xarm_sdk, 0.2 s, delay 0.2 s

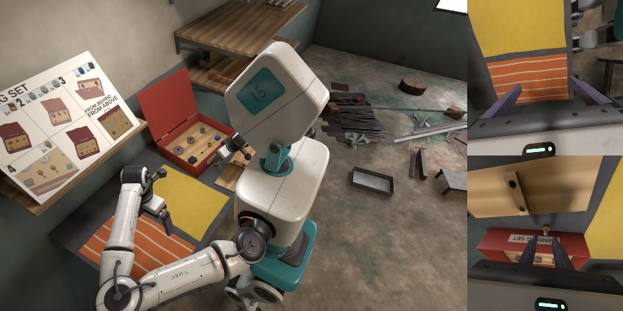R 414 -232 76, 51 -12 -85, 24 97 0, 37. L 390 249 212, 0 0 -100, -100 0 0, 128. Base. Camera -41 510 1039, 30 -60 -74, -88 -47 3
right.set_servo_cartesian([414.1, -232.0, 76.1, 179.9, 31.8, 166.2])
right.set_gripper_position(243)
left.set_servo_cartesian([390.3, 249.4, 211.7, 179.9, 0.2, -90.0])
left.set_gripper_position(850)
base.move(0.0, 0.0, 0.0)

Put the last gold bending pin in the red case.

right.set_servo_cartesian([420.2, -231.9, 47.4, 179.7, 35.0, 165.3])
base.move(-0.1, 0.0, 0.0)
